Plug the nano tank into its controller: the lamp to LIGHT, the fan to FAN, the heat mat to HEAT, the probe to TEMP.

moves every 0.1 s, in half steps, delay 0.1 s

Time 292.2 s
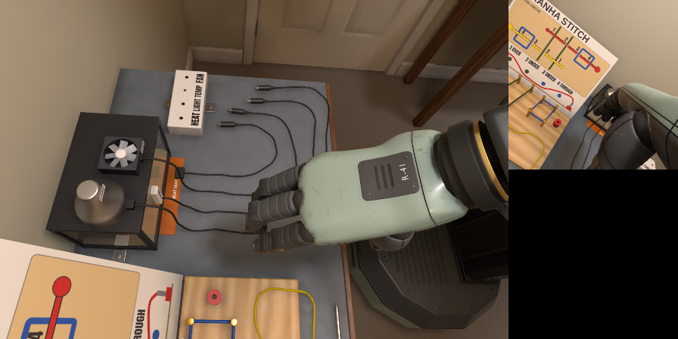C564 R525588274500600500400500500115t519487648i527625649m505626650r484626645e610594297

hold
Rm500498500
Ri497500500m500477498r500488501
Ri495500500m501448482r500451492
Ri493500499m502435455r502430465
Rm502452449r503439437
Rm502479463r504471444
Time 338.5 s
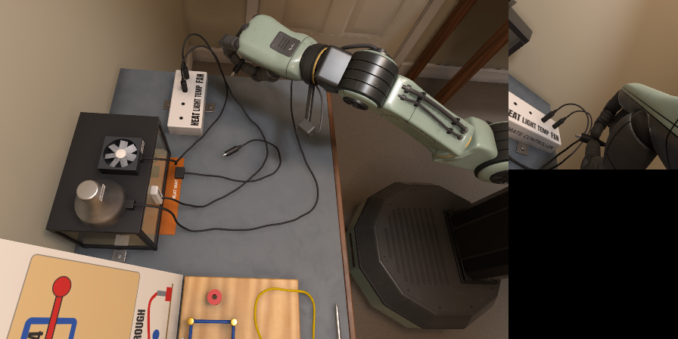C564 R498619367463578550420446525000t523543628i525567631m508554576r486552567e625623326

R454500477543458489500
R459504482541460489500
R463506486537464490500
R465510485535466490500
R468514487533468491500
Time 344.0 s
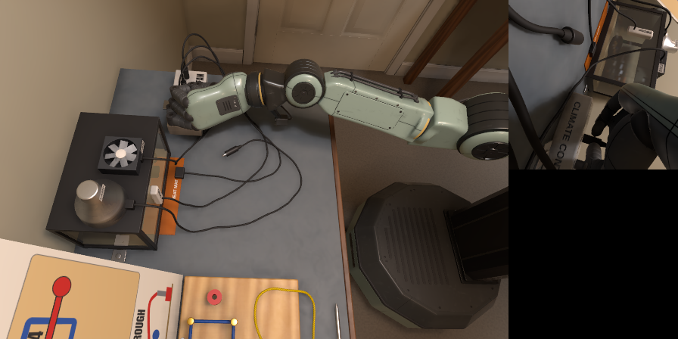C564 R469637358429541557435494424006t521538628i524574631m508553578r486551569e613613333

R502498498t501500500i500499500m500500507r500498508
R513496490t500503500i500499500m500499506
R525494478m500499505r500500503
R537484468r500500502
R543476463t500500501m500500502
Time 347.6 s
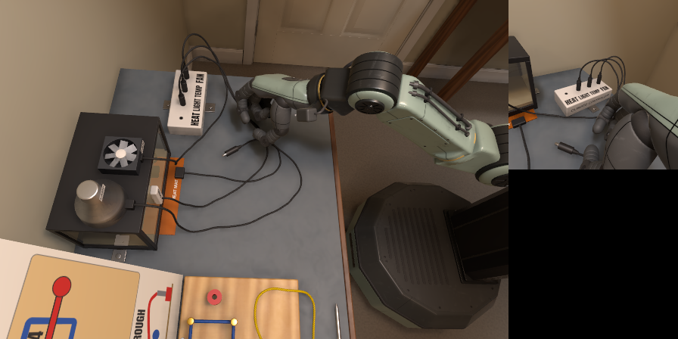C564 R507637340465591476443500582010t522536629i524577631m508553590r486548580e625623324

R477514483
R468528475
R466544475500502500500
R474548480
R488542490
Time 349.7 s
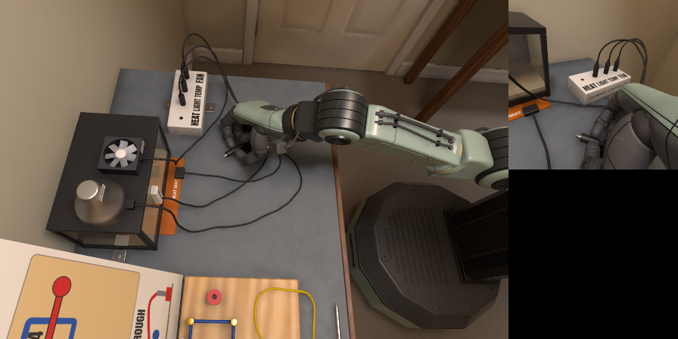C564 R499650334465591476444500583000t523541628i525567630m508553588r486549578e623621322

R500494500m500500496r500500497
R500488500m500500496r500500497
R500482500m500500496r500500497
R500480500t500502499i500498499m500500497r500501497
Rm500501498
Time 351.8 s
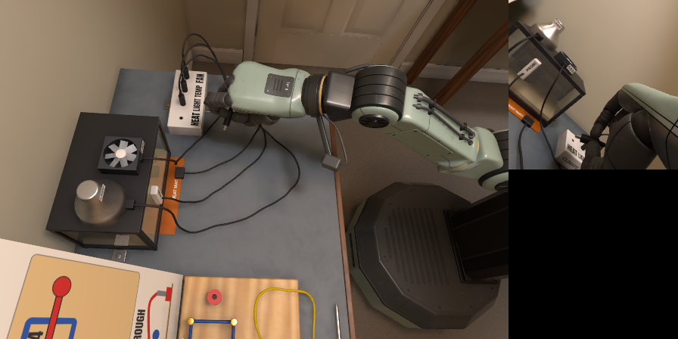C564 R495621339454583530413451501000t522542629i525566631m508554576r486551568e626623322

R485492510541466506500
R485496510539468506500
R485498510537468504500
R483500511537468504500
R482502511537470504500
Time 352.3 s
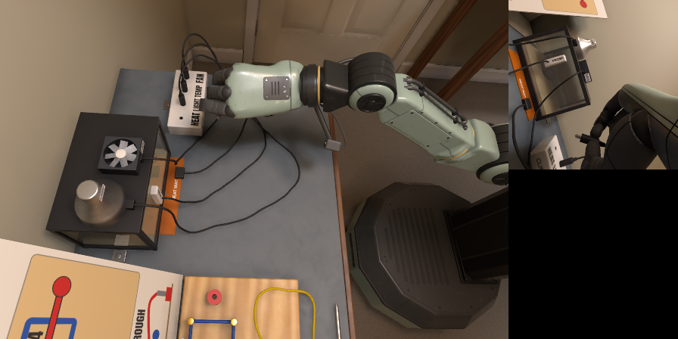C564 R489618343437564543424458451000t522542629i525566631m508554576r486551568e627623327

R482504511535470505500
R480508511535470505500
R477512510535470505500
R477512510535470503500
R467520511535472503500
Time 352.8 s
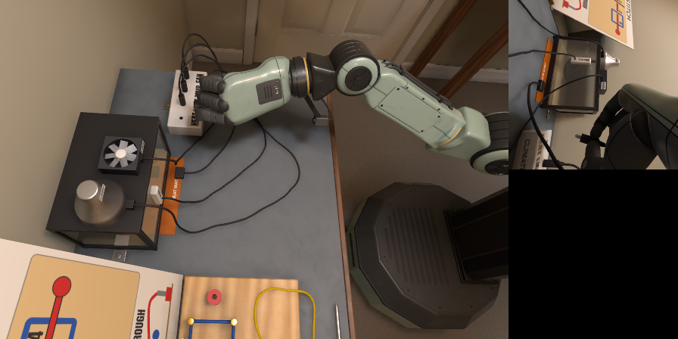C564 R483620345422546543443478421000t522542629i525566631m508554576r486551568e623620331

R449534512531474503500t501510496i502491496
R445538509523482502500
R452532506510492500500
R472522502
R490508500
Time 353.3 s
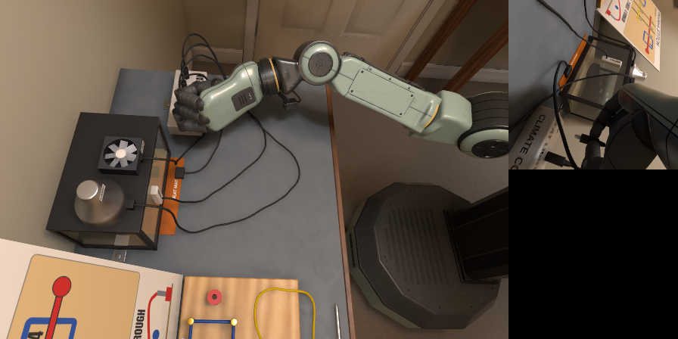C564 R470628348415537538457494410000t522542629i525566631m508554576r486551568e613613335

hold
Rt501508496i501493496
Rt501505498i500495498
R498506500498500500500
R498516502496500503500m500500501
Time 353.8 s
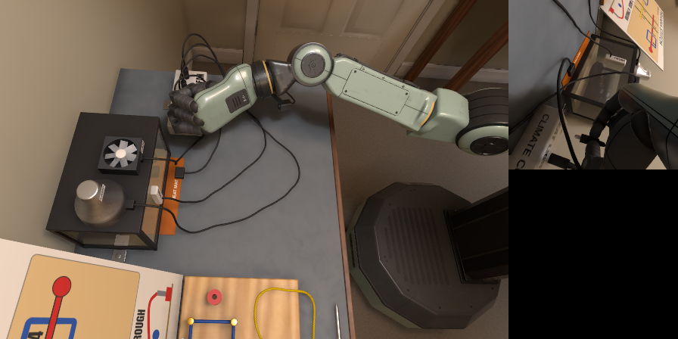C564 R470628348415537538457494410000t522542629i525566631m508554576r486551568e613612335

R499520504494500503500i501495497
R501520504494500503500
R500516502494500503500
R500512500
R500508498
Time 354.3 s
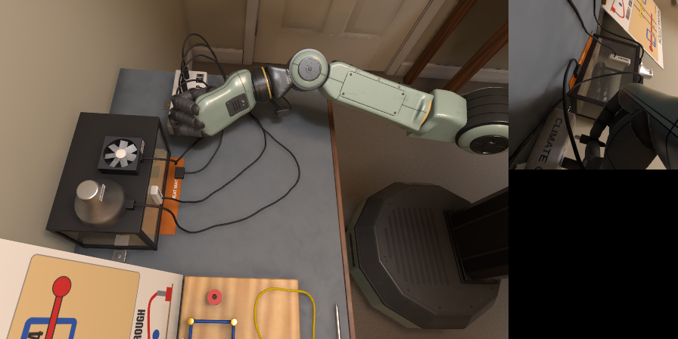C564 R469633348414537536458489410000t522542629i525566631m508554577r486551568e613613336

R500510498
R500508500
Rt501506497i501494497
Rt501507497i501493497
Rt501508496i501493496m500500499
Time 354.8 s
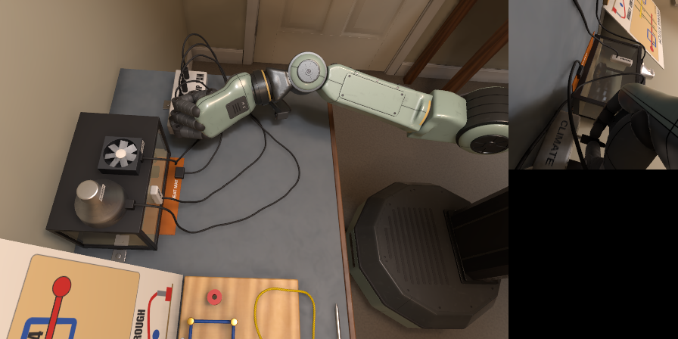C564 R469634348414537536458488410000t522542629i525566631m508554577r486551568e613613336

Rt502509496i502491495
R500506500t503515492i503486491m500499501r500500501
R500508500t504523487i505479486
R502512500t504525485i505477484m500500501
R502516500m500500499r500500499
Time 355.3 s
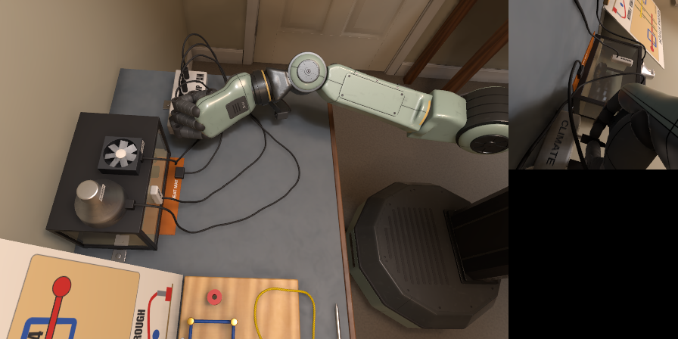C564 R469635348414536536458488410000t522542629i525566631m509553577r486551568e613612336

R500522498
R500526498t504524486m500500499
R502530498
R502534498
R500532498
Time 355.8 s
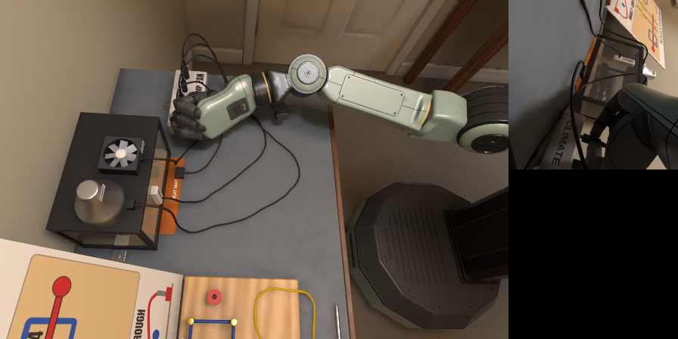C564 R469637348414536536458488410000t520544629i524567632m509554576r486551568e613612336

hold
hold
R500516498
R500508498t505518490i504482488
R500502498t501506497i501493497
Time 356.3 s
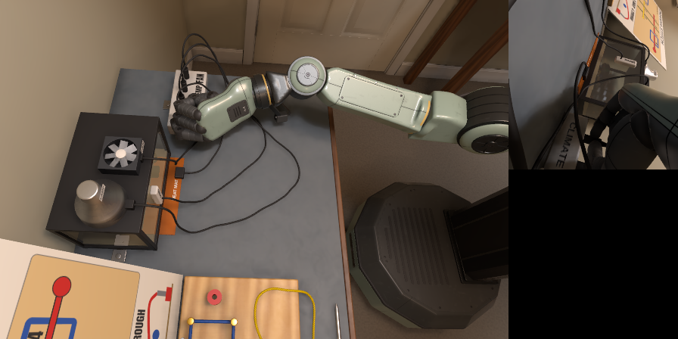C564 R469637348414536536457488410000t519544629i524567632m509554576r486551568e613613336

R498500498t499500500i500500501
R498500498t500499500i500501500
hold
Rt500499499i500501499
Rt500497499i500503499
Rt501493499i499509499m500499504r500499503
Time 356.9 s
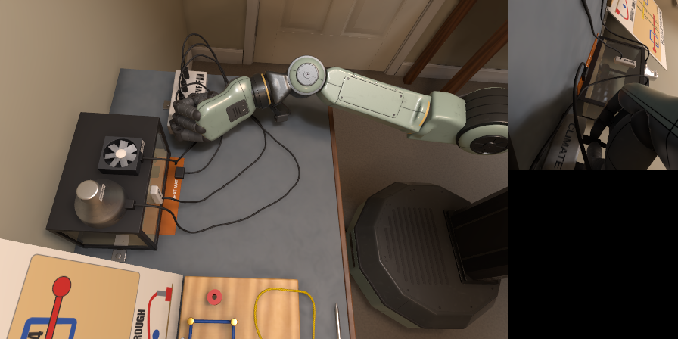C564 R469637348414537536458488410001t519541628i524568632m509554576r486551568e613613336

Rt502493500m500499508r500497507
Rt502497501i499504500m500498509r500497508
R504500497t502501501m499500507r500498508
R515498492t501503501m499500506r500500505
R528498487500498500500t501502500r500500503
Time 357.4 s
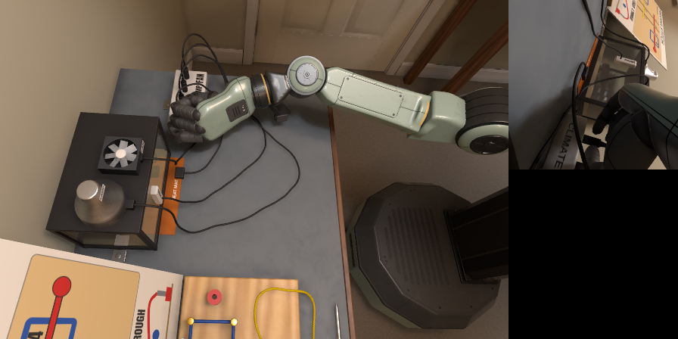C564 R470637348414537536458488410009t522536629i523576631m508552586r486548577e614614335

R540498483500492500500r500500502
R547500480500484500500
R552502482500476500500
R552502482500470500500
R550502482500468500500
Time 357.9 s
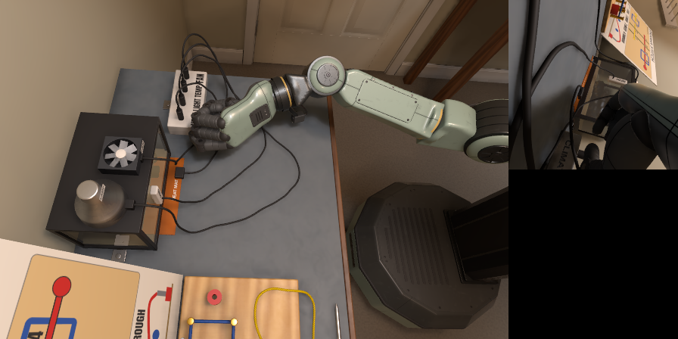C564 R482637342410537524471489405007t522538629i523576631m508552589r486548580e624620336

R550500482500468500500
R552498482500474500500
R549494478500480500500t500497500i500502500
R547486478500488500500t500494500i500505499
R545476479t500498500i500502499
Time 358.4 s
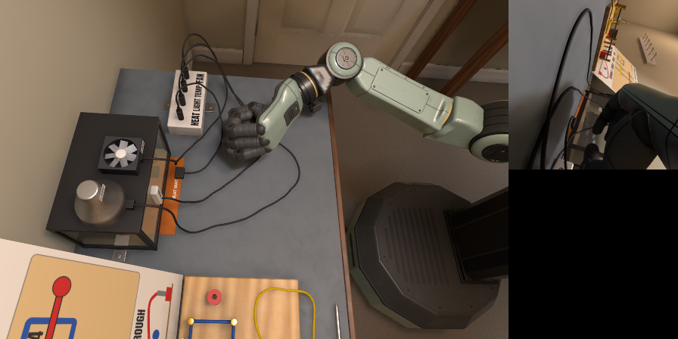C564 R494636336407536503492489401008t522537629i523576631m508552589r486548580e629623337

R538460482498502500500t500496500i499503500
R528448483498506500500t500495500i499505500
R517446489500508500500t500491500i499509500
R509452494500508500500t500492500i499508500
R504472497500506500500
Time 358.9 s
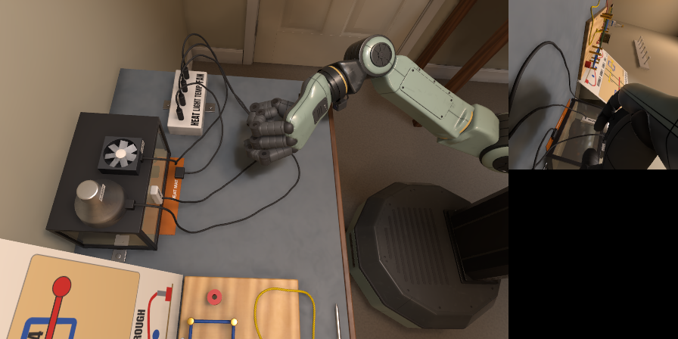C564 R504623332407536506489489401022t522528629i522585630m508552589r486548580e636627333

R502490498
hold
hold
hold
hold
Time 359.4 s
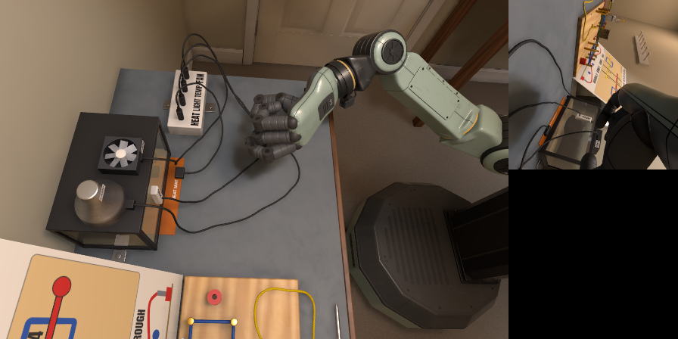C564 R504621332407537508487489401027t522524629i522588631m508552589r486548580e636627333

hold
hold
hold
hold
hold
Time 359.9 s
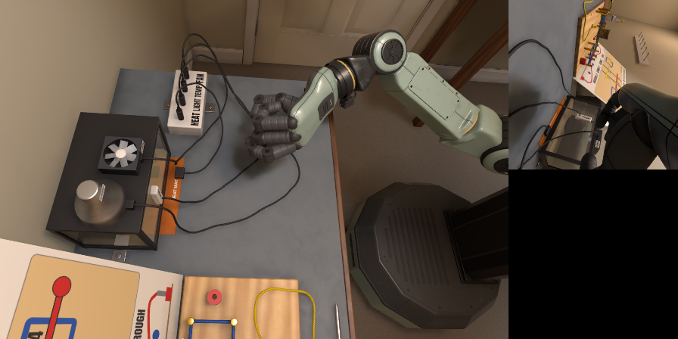C564 R504621332407537508487489401027t522524629i522588631m508552589r486548580e636627333

done
